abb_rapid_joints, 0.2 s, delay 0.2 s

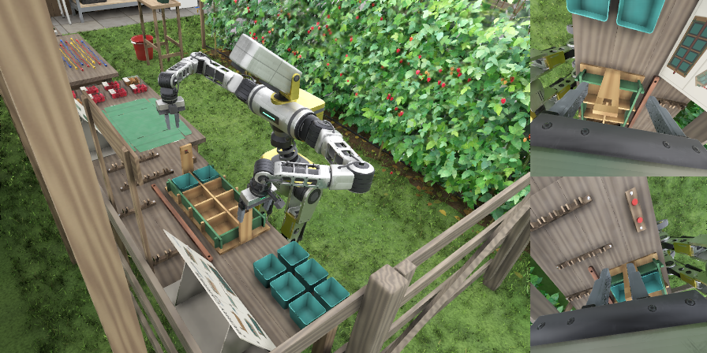R joints 131 76 -120 116 -77 95 -40, 360 -347 243, 0 0 -100, -98 20 0, 28. L joints 107 70 -101 111 107 -85 -52, 396 274 213, -1 -22 -98, 100 -6 0, 95. Torso joints 466. Base. Camera 993 1016 1105, -52 -60 -61, -78 63 4
T_ROB_R: MoveAbsJ [131.5,76.4,-120.1,116.0,-77.2,95.3,-40.5], vmax, fine, tool0;
T_ROB_R: g_MoveTo 27.7;
T_ROB_L: MoveAbsJ [106.5,69.7,-100.5,111.2,107.0,-84.5,-52.3], vmax, fine, tool0;
T_ROB_L: g_MoveTo 95.3;
Set_torso [466.3];
Set_base [0.0,0.0,0.0];

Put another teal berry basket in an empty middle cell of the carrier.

T_ROB_R: MoveAbsJ [131.4,76.4,-120.1,116.0,-77.2,95.3,-40.4], vmax, fine, tool0;
T_ROB_L: MoveAbsJ [100.6,75.4,-101.5,100.8,102.5,-83.9,-68.9], vmax, fine, tool0;
